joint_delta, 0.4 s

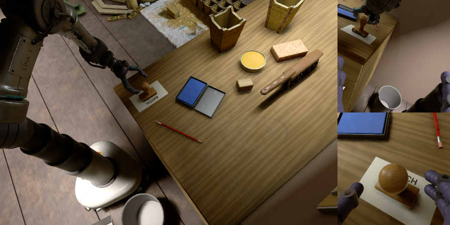R joints 118 -11 11 102 103 54 73, 345 -221 76, 16 -72 -67, -98 -19 -3, 56, tips 0 -34 96, 8 33 97, -8 33 97. L joints 113 40 21 96 33 -67 -34, 301 105 155, -19 -96 -19, -94 12 33, 83, tips 0 50 96, 8 -49 97, -8 -49 97. Torso joints 397. Camera 105 -571 628, 32 33 -89, 57 -82 -10

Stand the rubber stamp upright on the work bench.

R632503595544585583430501t500500500i500500500m500500500 L501500500501500500501500
